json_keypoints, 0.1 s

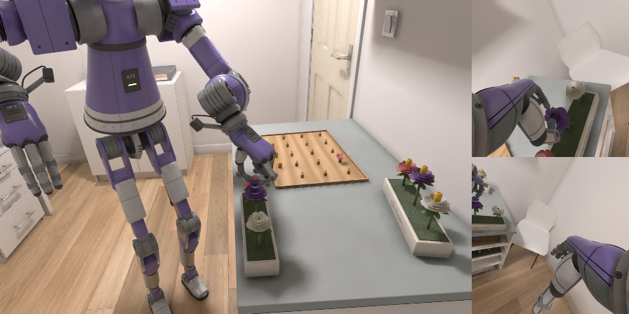R 379 -302 273, 0 0 -100, 100 0 0, 96, tips 15 -12 123, 21 106 124, 4 106 125, -13 107 122. L 545 75 154, 1 0 -100, -95 -31 -1, 14, tips 17 -26 106, 18 -67 108, 6 -44 67, -10 -42 59. Base. Camera 994 -301 542, -72 52 -47, 61 79 -6
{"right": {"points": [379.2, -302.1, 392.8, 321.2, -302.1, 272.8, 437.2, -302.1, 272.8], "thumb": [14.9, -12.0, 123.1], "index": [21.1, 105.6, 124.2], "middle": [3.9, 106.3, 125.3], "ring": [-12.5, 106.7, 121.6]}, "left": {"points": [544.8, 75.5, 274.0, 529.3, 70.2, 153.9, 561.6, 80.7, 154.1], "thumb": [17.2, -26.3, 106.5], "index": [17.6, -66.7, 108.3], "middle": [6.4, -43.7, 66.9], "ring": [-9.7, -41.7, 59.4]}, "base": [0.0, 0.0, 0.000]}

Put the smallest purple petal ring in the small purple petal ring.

{"right": {"points": [379.2, -302.0, 392.9, 321.2, -302.0, 272.9, 437.2, -302.0, 272.9]}, "left": {"points": [545.6, 75.1, 268.0, 536.8, 71.9, 147.9, 555.8, 78.1, 148.0], "thumb": [17.1, -28.4, 105.3], "index": [18.3, -62.5, 106.8], "middle": [6.4, -43.7, 66.8], "ring": [-9.7, -41.5, 59.7]}}
